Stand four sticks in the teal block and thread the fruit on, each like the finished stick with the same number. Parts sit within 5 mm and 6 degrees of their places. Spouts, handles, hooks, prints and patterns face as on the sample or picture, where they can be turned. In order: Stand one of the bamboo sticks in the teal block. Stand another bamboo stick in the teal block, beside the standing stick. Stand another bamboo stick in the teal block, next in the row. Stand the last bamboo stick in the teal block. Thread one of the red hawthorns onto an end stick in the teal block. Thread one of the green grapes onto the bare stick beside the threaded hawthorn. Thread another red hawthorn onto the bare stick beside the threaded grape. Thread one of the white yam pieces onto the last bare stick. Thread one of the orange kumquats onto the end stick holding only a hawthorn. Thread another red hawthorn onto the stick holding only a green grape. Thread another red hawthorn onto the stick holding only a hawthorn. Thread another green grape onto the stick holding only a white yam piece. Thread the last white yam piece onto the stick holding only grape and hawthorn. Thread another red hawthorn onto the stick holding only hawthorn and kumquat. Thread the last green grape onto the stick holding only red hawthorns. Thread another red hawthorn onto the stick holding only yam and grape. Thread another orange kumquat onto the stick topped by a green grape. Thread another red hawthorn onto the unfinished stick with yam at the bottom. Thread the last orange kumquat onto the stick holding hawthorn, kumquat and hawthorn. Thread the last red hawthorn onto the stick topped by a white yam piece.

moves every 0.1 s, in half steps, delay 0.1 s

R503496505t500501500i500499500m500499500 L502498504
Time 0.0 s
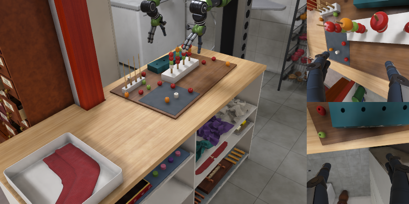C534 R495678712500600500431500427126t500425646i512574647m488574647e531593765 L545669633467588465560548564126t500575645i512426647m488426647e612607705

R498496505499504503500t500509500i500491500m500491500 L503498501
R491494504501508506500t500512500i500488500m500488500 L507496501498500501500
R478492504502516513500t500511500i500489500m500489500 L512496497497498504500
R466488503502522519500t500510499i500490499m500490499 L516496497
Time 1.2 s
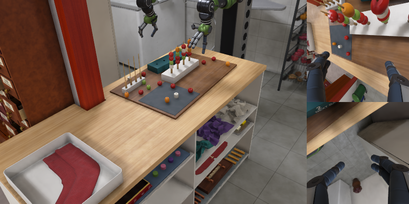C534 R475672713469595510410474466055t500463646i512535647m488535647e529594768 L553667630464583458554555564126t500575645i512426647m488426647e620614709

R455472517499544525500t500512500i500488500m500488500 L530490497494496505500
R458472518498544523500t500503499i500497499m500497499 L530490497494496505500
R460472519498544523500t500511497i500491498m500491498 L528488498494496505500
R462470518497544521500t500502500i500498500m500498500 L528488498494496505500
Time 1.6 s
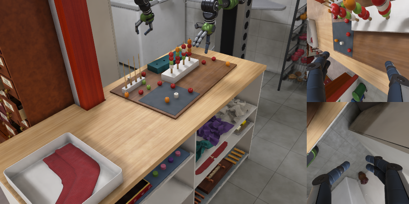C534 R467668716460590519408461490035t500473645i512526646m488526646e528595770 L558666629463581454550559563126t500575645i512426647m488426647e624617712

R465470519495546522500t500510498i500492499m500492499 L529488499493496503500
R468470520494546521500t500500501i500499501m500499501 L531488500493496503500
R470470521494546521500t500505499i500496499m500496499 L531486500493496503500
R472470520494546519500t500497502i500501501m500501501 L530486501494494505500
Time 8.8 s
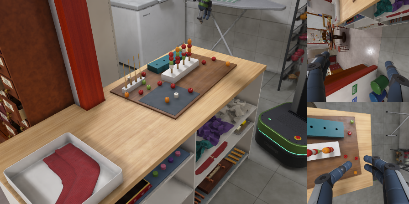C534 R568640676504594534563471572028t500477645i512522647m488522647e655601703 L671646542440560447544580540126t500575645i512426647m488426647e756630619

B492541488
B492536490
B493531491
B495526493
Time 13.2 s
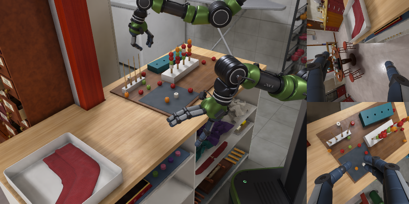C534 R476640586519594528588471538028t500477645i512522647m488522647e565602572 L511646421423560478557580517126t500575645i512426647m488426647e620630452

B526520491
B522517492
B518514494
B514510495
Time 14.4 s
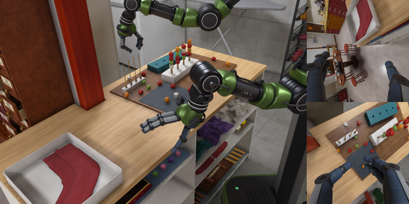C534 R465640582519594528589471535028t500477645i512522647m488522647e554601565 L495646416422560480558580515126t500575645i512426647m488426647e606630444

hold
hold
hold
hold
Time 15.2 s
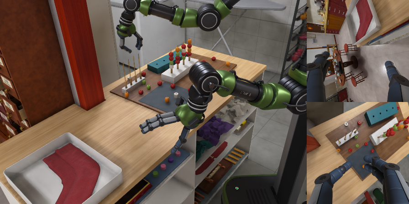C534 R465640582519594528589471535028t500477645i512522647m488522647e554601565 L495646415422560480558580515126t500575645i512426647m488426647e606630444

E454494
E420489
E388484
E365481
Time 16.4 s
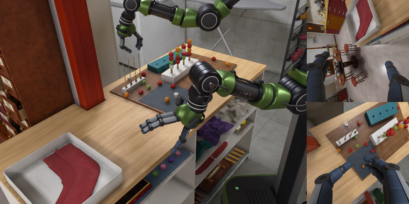C534 R465640582519594528589471535028t500477645i512522647m488522647e554601565 L495646415422560480558580515126t500575645i512426647m488426647e606630444

hold
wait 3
R503502500 L503502500
R503512500e497510500 L503512500e497512500
R503526500e497524500 L503526500e496528499
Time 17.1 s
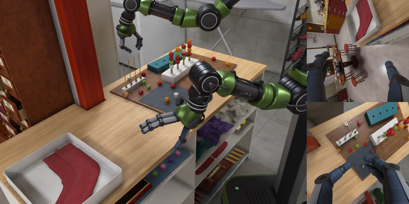C534 R465641582519594528589471535028t500477645i512522647m488522647e554602565 L495647415422560480558580515126t500575645i512426647m488426647e607630444

R503542500e497540500 L503542500e496544499
R503554500e497548500 L503554500e497552500
R503564500e500554500 L501564501e500554500
R503562500e500554500 L503564500e500554500
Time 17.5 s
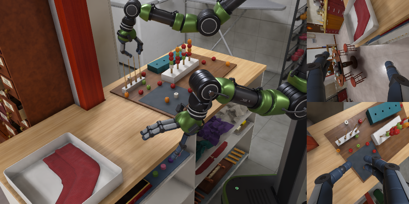C534 R465649582519594528589471535028t500477645i512522647m488522647e555610565 L495655415422560480558580515126t500575645i512426647m488426647e607638444

R503558500e497552500 L503558500e497554500
R503552500e497550500 L503552500e496554499
R503552500e497550500 L503552500e496554499
R503550500e497550500 L503550500e496554499
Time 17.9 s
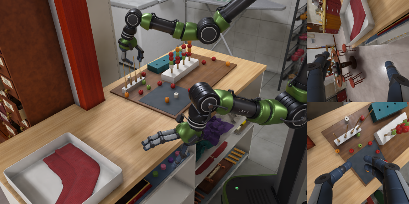C534 R465659582519594528589471535028t500477645i512522647m488522647e555619565 L495665415422560480558580515126t500575645i512426647m488426647e607647444

R503550500e497550500 L503550500e496554499
R503550500e497550500 L503550500e496554499
R503550500e497550500 L501552501e496554499
R503552500e497550500 L500554500e496554499
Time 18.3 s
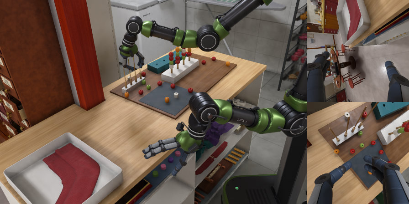C534 R465668582519594528589471535028t500477645i512522647m488522647e555628565 L495674415422560480558580515126t500575645i512426647m488426647e607656444

R503552500e497550500 L500552500e496554499
R501552501e497550500 L503552500e496554499
R501552501e497550500 L503552500e497554500
R503552500e497550500 L503552500e497554500
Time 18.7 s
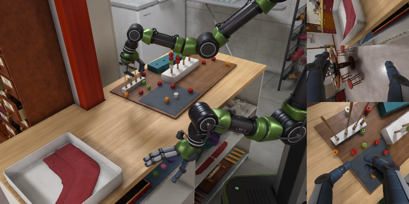C534 R465677582519594528589471535028t500477645i512522647m488522647e555637565 L495683415422560480558580515126t500575645i512426647m488426647e607665444

R503544500e496548499 L503544500e493552499
R503532500e494542500 L503532500e491546497
R501516499
R503506500
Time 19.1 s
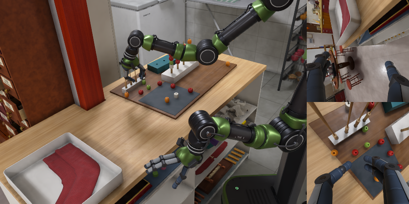C534 R465683582519594528589471535028t500477645i512522647m488522647e555643565 L495689415422560480558580515126t500575645i512426647m488426647e607672444

L500502500
hold
hold
L503500500
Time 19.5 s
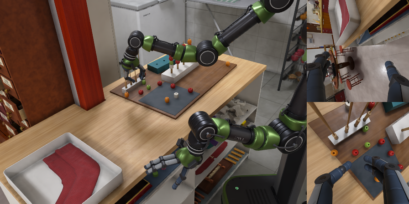C534 R465684582519594528589471535028t500477645i512522647m488522647e554645565 L495690415422560480558580515126t500575645i512426647m488426647e606673444

hold
R497500503
R487502507501504501500
R472506517503510506500
R455510526504516510500
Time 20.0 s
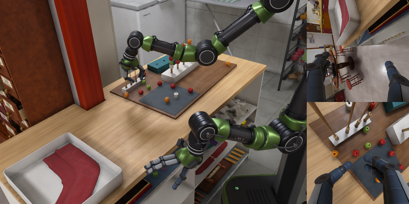C534 R463684583519594528590472534028t500477645i512522647m488522647e553643565 L495690415422560480558580515126t500575645i512426647m488426647e606673444

R441514535506522511500
R434516536507524513500
R437516536507522513500
R449516529506516511500
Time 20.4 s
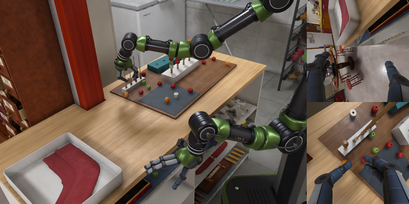C534 R452687588517594529595476521028t500477645i512522647m488522647e546634567 L495690415422560480558580515126t500575645i512426647m488426647e606673444

R466514520504510507500
hold
hold
hold
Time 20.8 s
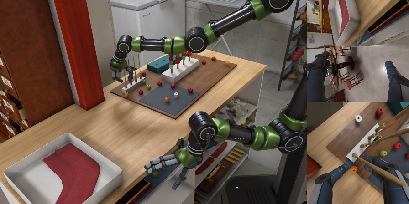C534 R448689591516594530596478516028t500477645i512522647m488522647e542628568 L495690415422560480558580515126t500575645i512426647m488426647e607673444

hold
R503502506t500503500i500496500m500496500
R502508510499500501500t500503499i500497499m500497499
R502516516t500509497i500493498m500493498
R502522518t500502499i500498499m500498499
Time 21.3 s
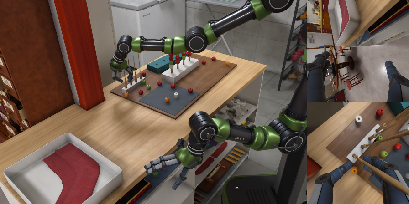C534 R448690592516594530596479516022t500480645i512519646m488519646e542628569 L495690415422560480558580515126t500575645i512426647m488426647e607673444

R502526516t500506499i500495499m500495499
R502526510t500498501i500501500m500501500
R501522504t500503499i500497499m500497499
R501516501t500497501i500502501m500502501
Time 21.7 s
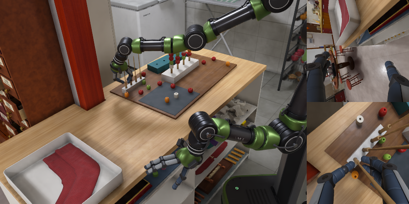C534 R447694595516594529596479516015t500484644i512516645m488516645e541625570 L495690415422560480558580515126t500575645i512426647m488426647e607673444

R503508500
Rt500497502
hold
R506498500
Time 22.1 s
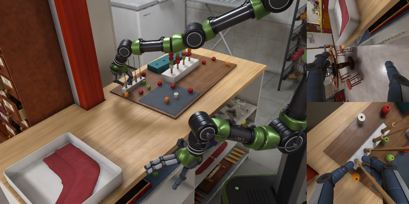C534 R447696595516594529596479516019t500481645i512517646m488517646e540624570 L495690415422560480558580515126t500575645i512426647m488426647e607673444

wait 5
R504496499
hold
hold
Rt500506499i500496500m500496500
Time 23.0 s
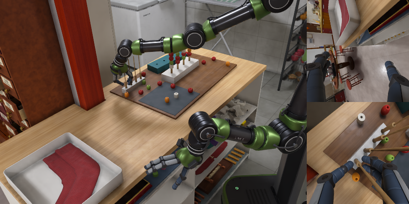C534 R447696595515594529597479516019t500481646i512517646m488517646e540624570 L495690415422560480558580515126t500575645i512426647m488426647e607673444

Rt500506499
Rt500505500i500496500m500496500
Rt500504500i500496500m500496500
Rt500504500i500496500m500496500
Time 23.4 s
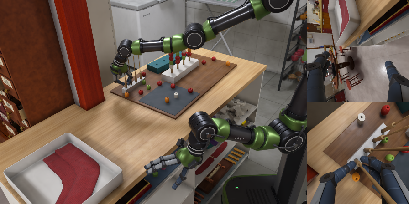C534 R447696595515594529597479516009t500487645i512513646m488513646e540624570 L495690415422560480558580515126t500575645i512426647m488426647e607673444

Rt500505500i500496500m500496500
Rt500504500i500495500m500496500
Rt500499500i500501500m500496500
Ri500501500m500495500
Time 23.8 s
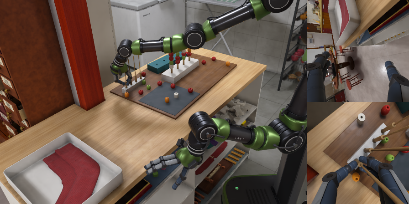C534 R447696595515594529597479516002t500490646i512511647m488509646e540624570 L495690415422560480558580515126t500575645i512426647m488426647e607673444

Rt500501499i500499499m500498500
Rt500505499i500495499m500499499
hold
R506488500i500496499m500499499
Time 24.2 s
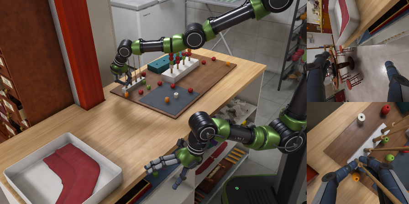C534 R447696595515594529597479516001t500490646i512510647m488507646e540624570 L495690415422560480558580515126t500575645i512426647m488426647e607673444

R506470500
R507448499
R510428496t500504498
R525418488
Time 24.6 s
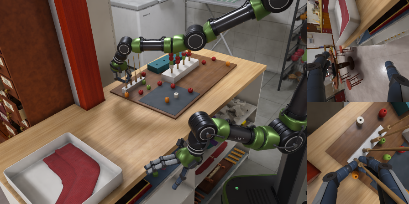C534 R447690595515594529597479516000t500491646i512510647m488507646e542627570 L495690415422560480558580515126t500575645i512426647m488426647e607673444

R549414478i500496498
R575420478500502500500t500504498m500498499
R592426492i500495498
R599436519
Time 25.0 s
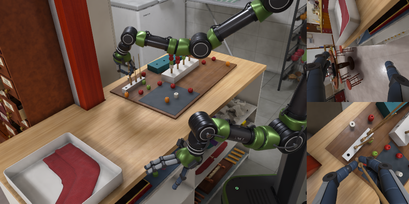C534 R457676592514595529597480516000t500492645i512510647m488507646e550639568 L495690415422560480558580515126t500575645i512426647m488426647e607673444

R602444550t500504499
R600452578
R594458598499500499500
R589466609
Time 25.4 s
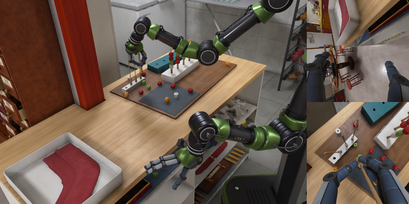C534 R471668600514595529597481516000t500492645i512509646m488507646e557647570 L495690415422560480558580515126t500575645i512426647m488426647e606673444

R583474615
R581486618
R578494621499502499500
R574504622
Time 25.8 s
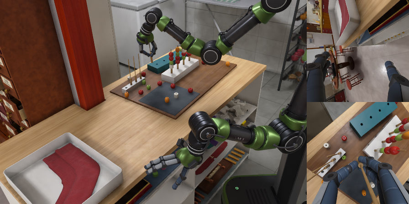C534 R486665621515595528597480516000t500492645i512509646m488507646e565652581 L495690415422560480558580515126t500575645i512426647m488426647e606673444

R569512624
R566518624
R564526624
R562532622
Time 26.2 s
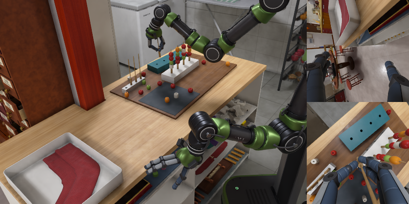C534 R496667640515595527597480515000t500492645i512509646m488507646e570653588 L495690415422560480558580515126t500575645i512426647m488426647e606673444

R562536622
R564536621499500499500
R564536621
R568534619
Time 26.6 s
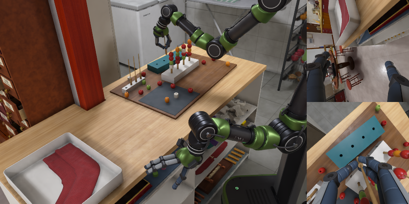C534 R508674663516595527597480515000t500492645i512509646m488507646e576652599 L495690415422560480558580515126t500575645i512426647m488426647e606673444

R572532615
R576530611
R578530604
R569528590
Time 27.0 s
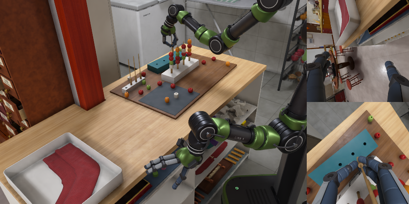C534 R520680682516595526597479515000t500492645i512509646m488507646e581650608 L495690416422560480558580515126t500575645i512426647m488426647e606673444

R555526570
R537520545
R520510522
hold
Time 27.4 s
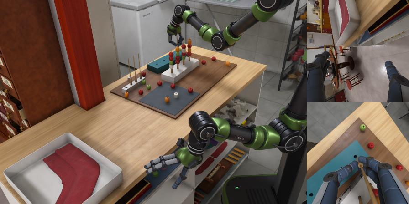C534 R527684691516595526597480515000t500492645i512509646m488507646e584648612 L495690416422560480558580515126t500575645i512426647m488426647e606673444

hold
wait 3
R500498497
R499498496
hold
